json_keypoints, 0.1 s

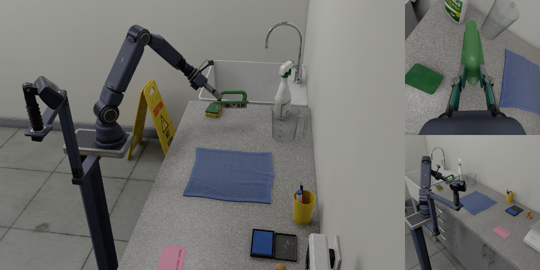R 513 323 1064, 76 -4 -64, 28 -88 38, 25. Camera 763 -1401 1947, -16 83 -53, 98 17 -2
{"arm": {"points": [420.9, 327.3, 1141.4, 506.3, 342.9, 1055.6, 518.9, 302.9, 1072.7]}}

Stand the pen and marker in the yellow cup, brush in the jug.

{"arm": {"points": [430.4, 324.5, 1156.7, 516.2, 333.2, 1071.6, 528.4, 306.4, 1087.8]}}
